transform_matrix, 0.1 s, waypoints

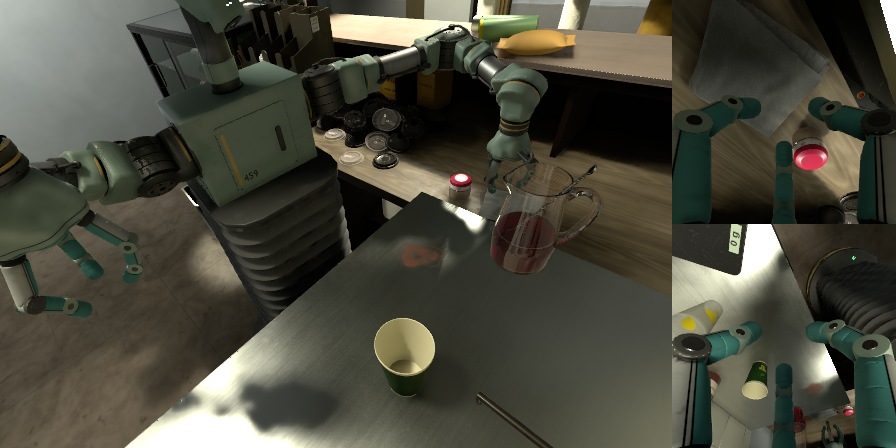R 378 -330 1239, 0 1 -100, -65 76 0, 47, tips 0 -32 147, 27 16 146, -27 16 146. L 399 482 939, -1 0 -100, 2 -100 0, 50, tips 0 34 146, 28 -16 145, -28 -16 145. Camera 769 -218 1519, -65 35 -68, 59 79 -15
right matrix: -0.764 -0.645 0.002 0.378 -0.645 0.764 0.006 -0.330 -0.005 0.003 -1.000 1.239; gripper: 0.047; thumb: 0.000 -0.032 0.147; index: 0.027 0.016 0.146; middle: -0.027 0.016 0.146
left matrix: 1.000 0.025 -0.008 0.399 0.025 -1.000 0.001 0.482 -0.008 -0.002 -1.000 0.939; gripper: 0.050; thumb: 0.000 0.034 0.146; index: 0.028 -0.016 0.145; middle: -0.028 -0.016 0.145

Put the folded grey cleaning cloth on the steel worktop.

right matrix: -0.764 -0.645 0.001 0.379 -0.645 0.764 0.007 -0.330 -0.006 0.005 -1.000 1.239; gripper: 0.048
left matrix: 0.927 0.374 -0.003 0.450 0.374 -0.927 0.004 0.475 -0.001 -0.005 -1.000 0.920; gripper: 0.060; thumb: 0.000 0.038 0.147; index: 0.033 -0.019 0.147; middle: -0.033 -0.019 0.147
